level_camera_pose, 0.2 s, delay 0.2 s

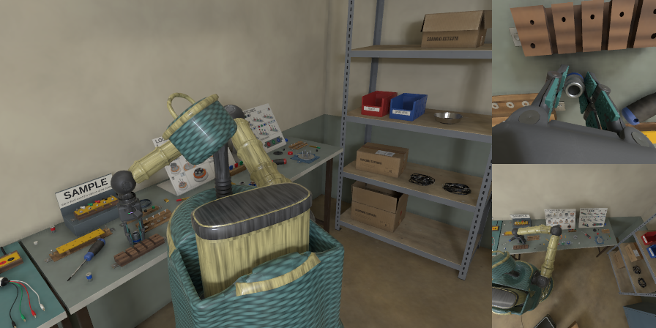R -468 713 1036, 1 100 -1, -90 0 -43, 31. Base. Camera 735, -2 39 92, 100 6 0
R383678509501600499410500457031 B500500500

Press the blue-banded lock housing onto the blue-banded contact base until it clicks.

R383675509501600499410500457020
